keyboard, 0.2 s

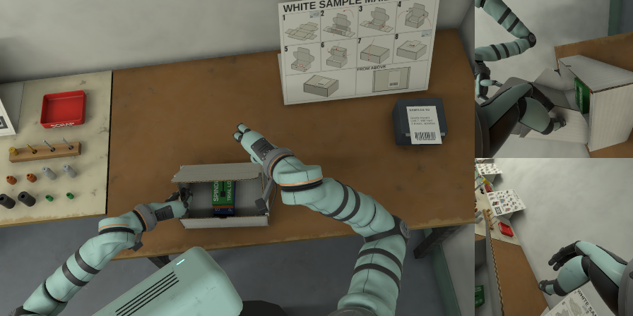R -59 874 445, -24 87 43, -54 -48 69, 31, tips 13 18 105, 18 61 105, 3 61 105. L -226 1054 414, 18 56 81, -98 19 8, 0, tips 13 -27 104, 15 -37 104, 6 -38 104. Base. Camera 1189, -8 90 43, 100 9 0

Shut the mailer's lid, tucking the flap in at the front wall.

R> a31 s17 i2 e8 j3 L> middle 0 1 -1
